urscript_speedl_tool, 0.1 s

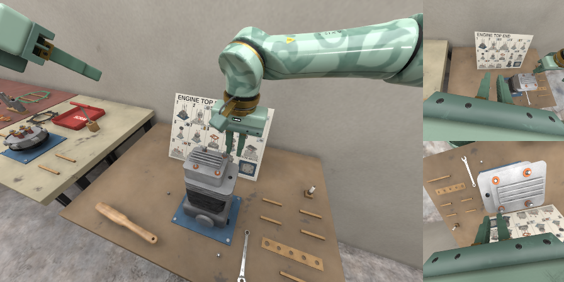R 58 282 287, 0 100 0, -94 0 34, 15. L -233 100 314, 41 71 58, 82 0 -58, 15. Base. Head 0 41. Camera 567, 0 66 75, 100 0 0

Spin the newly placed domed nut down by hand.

speedl(in_tool([-0.006, 0.002, 0.000, 0.00, 0.00, 0.00]), a=5) # right
rq_move(220) # right
speedl(in_tool([0.000, 0.000, 0.000, 0.00, 0.00, 0.00]), a=5) # left
rq_move(220) # left
set_base([0.000, 0.000, 0.00])
set_head([0.00, 0.00])
